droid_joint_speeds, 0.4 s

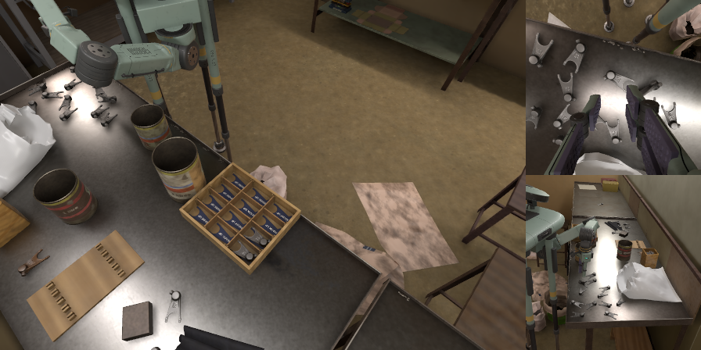R joints 43 113 65 113 55 100 65, 102 -357 169, -4 4 -100, 76 64 0, 33. Torso joints 609. Base. Camera 1289 -87 840, -53 20 -82, 37 93 -1

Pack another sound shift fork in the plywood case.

[-0.13, -0.14, 0.12, 0.30, 0.19, -0.32, -1.23, 0.73, 0.000, 0.000, 0.000, 0.000]
